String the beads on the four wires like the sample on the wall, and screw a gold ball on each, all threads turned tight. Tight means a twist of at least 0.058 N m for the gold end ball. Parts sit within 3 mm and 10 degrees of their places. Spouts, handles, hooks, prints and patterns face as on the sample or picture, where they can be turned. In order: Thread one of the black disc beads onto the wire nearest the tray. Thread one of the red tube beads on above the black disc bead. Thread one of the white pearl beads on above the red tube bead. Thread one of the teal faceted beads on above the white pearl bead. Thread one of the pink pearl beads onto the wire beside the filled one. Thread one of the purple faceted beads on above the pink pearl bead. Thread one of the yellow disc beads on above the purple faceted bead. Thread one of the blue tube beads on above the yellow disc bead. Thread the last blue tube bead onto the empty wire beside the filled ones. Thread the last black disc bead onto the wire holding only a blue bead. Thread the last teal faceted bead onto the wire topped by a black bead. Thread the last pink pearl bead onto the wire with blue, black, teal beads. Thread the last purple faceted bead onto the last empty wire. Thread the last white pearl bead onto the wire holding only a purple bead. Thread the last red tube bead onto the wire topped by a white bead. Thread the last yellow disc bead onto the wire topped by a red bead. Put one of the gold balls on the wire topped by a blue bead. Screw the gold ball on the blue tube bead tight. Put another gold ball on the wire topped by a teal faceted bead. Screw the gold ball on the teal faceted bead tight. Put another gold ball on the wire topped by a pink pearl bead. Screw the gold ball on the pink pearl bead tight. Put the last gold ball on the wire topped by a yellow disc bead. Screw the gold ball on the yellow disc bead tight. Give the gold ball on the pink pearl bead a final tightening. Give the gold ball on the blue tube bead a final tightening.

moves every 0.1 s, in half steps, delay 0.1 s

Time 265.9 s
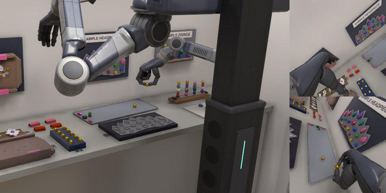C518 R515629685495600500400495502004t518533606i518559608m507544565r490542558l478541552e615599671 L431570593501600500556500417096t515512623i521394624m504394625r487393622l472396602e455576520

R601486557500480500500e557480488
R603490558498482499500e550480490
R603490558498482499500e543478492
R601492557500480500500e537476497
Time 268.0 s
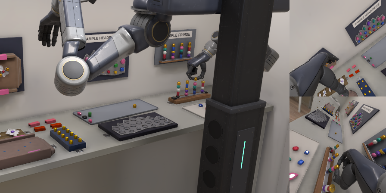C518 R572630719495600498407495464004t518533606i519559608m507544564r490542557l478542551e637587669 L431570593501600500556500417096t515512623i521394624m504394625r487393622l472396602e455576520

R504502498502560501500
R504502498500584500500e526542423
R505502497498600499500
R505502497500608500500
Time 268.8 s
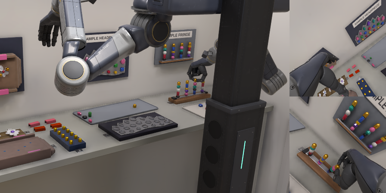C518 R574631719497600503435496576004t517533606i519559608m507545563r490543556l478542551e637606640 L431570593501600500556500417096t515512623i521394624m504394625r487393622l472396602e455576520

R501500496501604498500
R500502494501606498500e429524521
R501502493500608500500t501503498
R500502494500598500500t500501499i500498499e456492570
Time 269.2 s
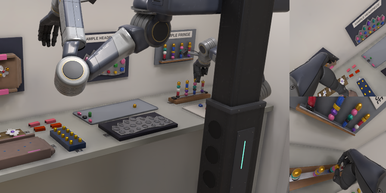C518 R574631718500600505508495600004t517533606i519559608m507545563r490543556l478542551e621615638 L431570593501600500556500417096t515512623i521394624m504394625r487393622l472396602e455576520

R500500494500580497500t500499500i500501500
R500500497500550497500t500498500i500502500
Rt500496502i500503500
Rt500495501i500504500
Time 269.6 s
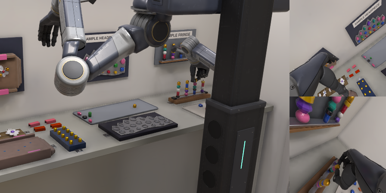C518 R574631718503600504562495578005t517532606i518560608m507545563r490543556l478542551e613613650 L431570593501600500556500417096t515512623i521394624m504394625r487393622l472396602e455576520

Rt500495501i499506500m500499504r500498503l501498502
Rt500498499i499504500m500498507r500497504l500499503
R501500498500494500500m500498507r500498507l501498506
R503500500500468500500t501501499m500500507l500500504
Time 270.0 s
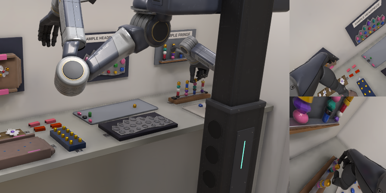C518 R574631718503600504563495578013t517527607i518566608m507544566r490541559l478540553e613613651 L431570593501600500556500417096t515512623i521394624m504394625r487393622l472396602e455576520

R502500501500438500500r500500504l500500502e533512449
R502498501499414502500m500500503r500500502l500500502
R502498501500398503500r500500502e544504432
R500498503502394501500m500500501r500500502
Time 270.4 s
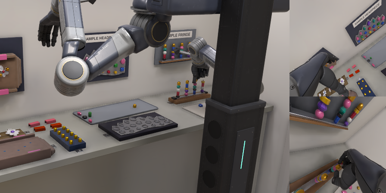C518 R574631718502600504525496597012t517528606i517566608m507544573r490540564l478540557e618615641 L431570593501600500556500417096t515512623i521394624m504394625r487393622l472396602e455576520

R500498503502396501500l500500501e573470488
R499500502502396501500
R502500501500396503500t500503500i500496499l501499501
R502500501499396502500t500505501i501495500
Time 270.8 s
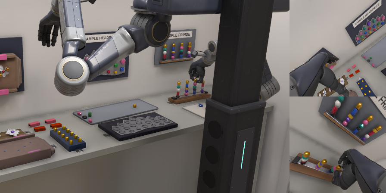C518 R573631718498600504447495585012t518528606i517566608m507544574r490540566l478540559e633609637 L431570593501600500556500417096t515512623i521394624m504394625r487393622l472396602e455576520

R500498500499394502500t500504500i501495500
R497498500500392503500t500503500i501495500
R497496500500392503500i500495500
R497494500500406503500t500499500i500495500
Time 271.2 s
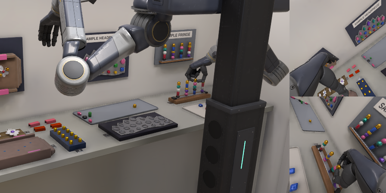C518 R573632718496600501402496521005t518532606i518561608m507544574r490540566l479539559e643595653 L431570593501600500556500417096t515512623i521394624m504394625r487393622l472396602e455576520

R497496500500428503500i500499499
R500498500502482501500t500502498i501498498m500500499r500500498l500500499e493488520
R503498500501540498500t500506497i501496497m500500497r500500497l500500497
R504498498500580497500i501495497l501500497
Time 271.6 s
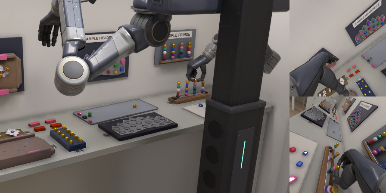C518 R572631719494600499404494474005t518531607i518559608m507544574r490540566l479539559e639589665 L431570593501600500556499417096t515512623i521394624m504394625r487393622l472396602e455576520

R503498497498600499500t500506497i501493497m500500497r500500497e520546415
R503498497500606500500m500500497r500500497l501501497
R503498497500606500500m500500497
R500498497500606500500m500500497r500500497
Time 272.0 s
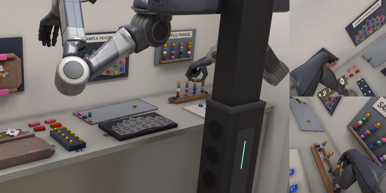C518 R573632719496600501409496542003t518533606i519558608m507544570r490540562l479539556e643598648 L431570593501600500556500417096t515512623i521394624m504394625r487393622l472396602e455576520

R500496497501604498500m500500497r500500497l500500498
R500496497501604498500
R500498497501604498500m500500497r500501497l500501498
R501498496501606498500
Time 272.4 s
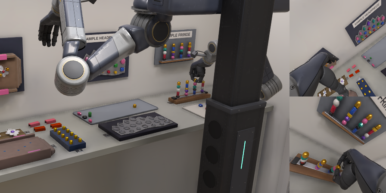C518 R573632719498600504467495594003t518533606i518558608m507544566r490540559l479540553e631611637 L431570593501600500556500417096t515512623i521394624m504394625r487393622l472396602e455576520

R501498496500606497500t501505498i501494497m500500498e439506556
R501498496500596497500t500502499i500497499m499500500r500500501
R500498497500582497500t500499500i500500499m500500502r500499501l500499501
R500498497498552499500t500498500i500502500m500500502
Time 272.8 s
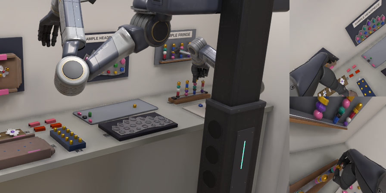C518 R573631718501600505543495590003t517533607i518558608m507544564r490541557l479541552e617614645 L431570593501600500556500417096t515512623i521394624m504394625r487393622l472396602e455576520

R500498497498520499500t500497500i500503500
Rt500496500i500503500
Rt500495500i499506499m500500503r500500502l500500502
Rt500498500m500500505r500500504l501498503
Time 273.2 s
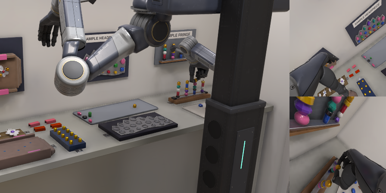C518 R573631718503600504563495578008t517530607i518562609m507544566r490540558l479540553e613613651 L431570593501600500556500417096t515512623i521394624m504394625r487393622l472396602e455576520

Rm500500506r500499504l500499505
R501500498500492500500i500501500m500500505r500500502e508500499
R503500500500464500500r500500502e523504475
R504500501500436500500r500500502l501500502
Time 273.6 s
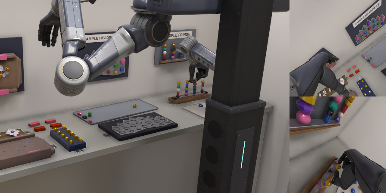C518 R573631718503600504561495579013t517528607i517567608m507544572r491539562l478539557e613613651 L431570593501600500556500417096t515512623i521394624m504394625r487393622l472396602e455576520

R503500500500412500500m500500501e541512430
R502498501502398501500r500500502
R502498501502396501500e562484461
R502498501502396501500l500501501
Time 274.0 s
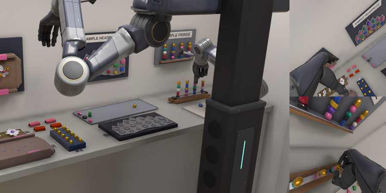C518 R573631718500600505503495600012t517528607i517567608m507544574r491539564l479538559e622615638 L431570593501600500556500417096t515512623i521394624m504394625r487393622l472396602e455576520

R502500501499398502500r499501501
R502502501499400502500t500503500i500496500
R502500501499398502500t500505500i500495500
R500498500499394502500i500495500
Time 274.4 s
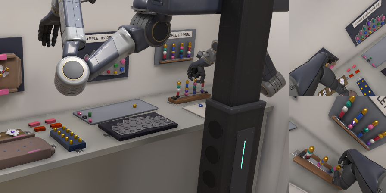C518 R573632719497600503431496573012t517528607i517566608m507544574r490540566l479539560e639604641 L431570593501600500556500417096t515512623i521394624m504394625r487393622l472396602e455576520

R500496500500392503500i501495500
R499496502500394503500i501495500
R497496500500406503500t500496500i501495500
R498496499500426503500t500499499i500498499
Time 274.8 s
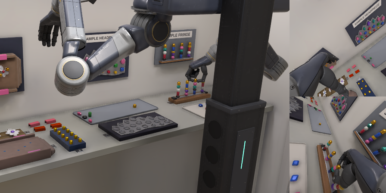C518 R572632719496600500400496501005t517532607i518560608m507544574r490540566l479539560e642592658 L431570593501600500556500417096t515512623i521394624m504394625r487393622l472396602e455576520

R501496498500482500500t500503497i500497497m500500498r500500498l500500498e494486519
R503498500500540500500t501506497i501495496m500500497r500500497
R505500497500580500500t501504498i501496497m500500497l501500497
R504500495500600497500t500502500i500496499m500500497r500500497e523544414
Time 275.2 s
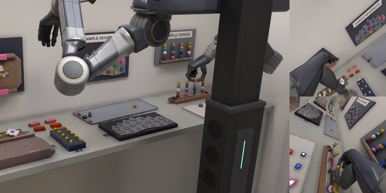C518 R572632719495600499401495485004t518532606i518559607m507544572r490540564l479540559e641589662 L431570593501600500556499417096t515512623i521394624m504394625r487393622l472396602e455576520

R503498497501604498500t500502500i501495499m500500497r500500497l501500497
R503498497500604500500t500503499i501494498m500500497
R503500497500604500500t500504498i501493497m500500497r500500497l500500498
R501500498502604501500t501504498i501493496m500500497r500501497l500500498
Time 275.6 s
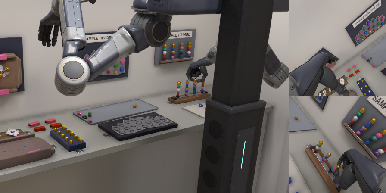C518 R573632719496600502419496558003t517533606i518559608m507544569r490540561l479540555e643600645 L431570593501600500556500417096t515512623i521394624m504394625r487393622l472396602e455576520

R500498497503604500500m500500497l500500498
R501498496501604498500m500500497r500501498l500501498
R501498496498606499500r500501498l500501498e422532523
R501498496500608497500i501494497m500501498
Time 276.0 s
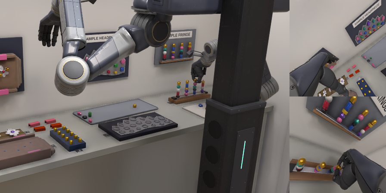C518 R573632718499600505484495599003t518533606i518559608m507544565r490541558l478540553e628612637 L431570593501600500556500417096t515512623i521394624m504394625r487393622l472396602e455576520

R501498496501598498500t500502499i501497499m500501500r500501500e446496570
R501498496501584498500t500499500i500501500m500500501r500499501l500499501
R500498497500556497500t500498500i500501500
R500498497500524497500t500496501i499503499
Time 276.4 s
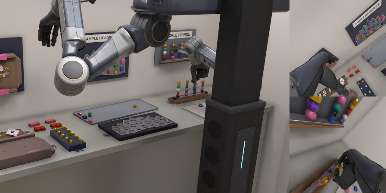C518 R573632718502600504554495584004t518533606i518559608m507545564r490541557l478540552e615613649 L431570593501600500556500417096t515512623i521394624m504394625r487393622l472396602e455576520

Rt500496500i500503499
Rt500496500i499506499m500499503r500500502l501500502
Rm500500506r500500504l501500503
R503500500500484500500t500499500m500500506r500499504
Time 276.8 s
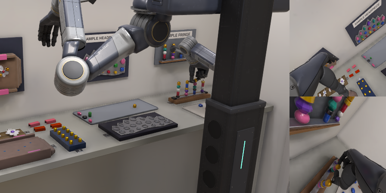C518 R573631718503600504563495577010t518528607i518564608m507544565r490540558l478540553e613612652 L431570593501600500556500417096t515512623i521394624m504394625r487393622l472396602e455576520

R503500503500456500500i500501500m499500506r500500502e528508464
R502500501500426500500r500500502l500500502
R503500500499406502500m500500503r500500502e548508431
R502498501500396503500
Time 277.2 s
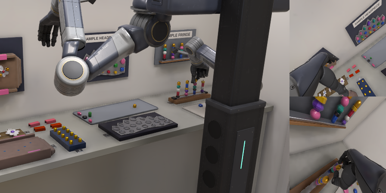C518 R573632718503600504535495593013t518527607i517567607m506543573r490540562l479540556e618614644 L431570593501600500556500417096t515512623i521394624m504394625r487393622l472396602e455576520

R500498503502394501500r500500502l500500502e571476469
R499498502502396501500r500500502
R500500500499400502500
R502500501499400502500t500505500i501495500l501500501
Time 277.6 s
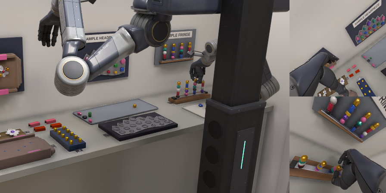C518 R573632718499600504458495591013t518527607i517567607m507543574r490540565l478539559e633609638 L431570593501600500556500417096t515512623i521394624m504394625r487393622l472396602e455576520

R502498501500396503500r500501501
R502498501500394503500i500495500
R500496500500392503500i500495500
R497494500500396503500t500501500i500495501
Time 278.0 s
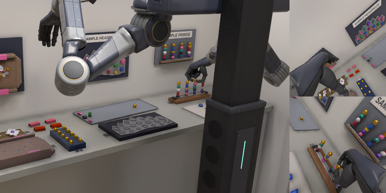C518 R573632719496600502406496534006t518532607i518562608m507543574r490540566l479539559e645595650 L431570593501600500556500417096t515512623i521394624m504394625r487393622l472396602e455576520

R497496500500410503500t500501500i500501500
R498496499499442502500t500499499i500499499
R501498498500500500500t500501498i501497498m500500499r500500499l500500499e503494503
R503500497501554498500t500504497i501494497m500500497r500500497l500500497e526520454
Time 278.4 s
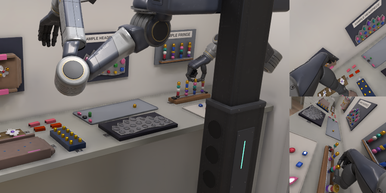C518 R572631719495600498404495471006t518532607i518561608m507543574r490540566l479539559e639587666 L431570593501600500556500417096t515512623i521394624m504394625r487393622l472396602e455576520

R505500497501588498500t500506497i501494497
R504498498500602500500m500500497r500500497
R503498497500606500500i501494498m500500497r500500497l501500498
R503498497500604500500m500500497l501501498
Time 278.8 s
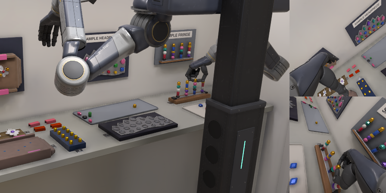C518 R573632719496600501404496528003t517533605i518559607m507544571r491540563l479540557e645594652 L431570593501600500556500417096t515512623i521394624m504394625r487393622l472396602e455576520

R501498496502602501500t501504499m500500497r499500497l500501498
R500498497503600500500i501493497m500500497r499500497l500500498
R500498497501600498500m500500497l500500498
R500498497501604498500m500500497r500501497l500500498e418546498
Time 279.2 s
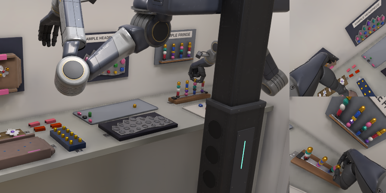C518 R573632719498600504451495587003t517533606i518559608m507544567r490540560l479540554e638606639 L431570593501600500556500417096t515512623i521394624m504394625r487393622l472396602e455576520

R501498498501606498500
R501498496501608498500i501495497m500500498l500500499e431512554
R501498496501598498500t500502499i500498499m500501500r500500501
R500498497501580498500t500499500i500501500m500500501r500499501l500500501
